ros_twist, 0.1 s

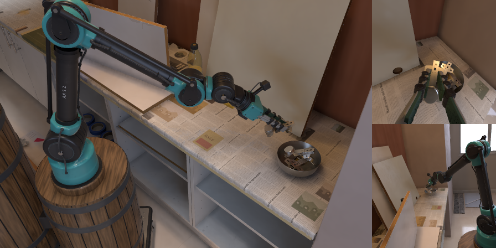R 947 -48 134, 78 2 -63, 3 -100 0, 17. Camera 658 -959 948, -2 75 -66, 100 0 -4

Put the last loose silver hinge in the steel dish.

twist: {linear: {x: 0.110, y: -0.145, z: -0.034}, angular: {x: 0.03, y: -0.16, z: -0.02}}
gripper: {position: 0.001}
